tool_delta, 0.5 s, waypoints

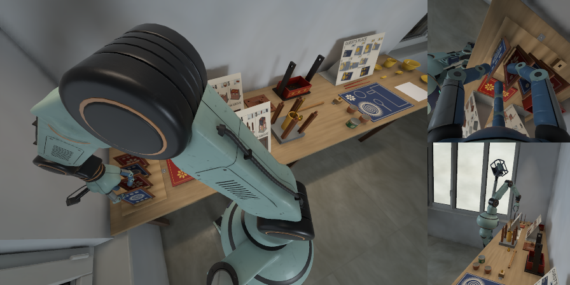R -340 552 149, 2 100 -4, -37 4 93, 35, tips 0 -26 147, 22 13 147, -22 13 147. Base. Head -32 57. Camera 1550, 0 84 54, 100 0 0

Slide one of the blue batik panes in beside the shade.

R496500547503500500501t500500500i501500500m500500500 B500500500 E500500
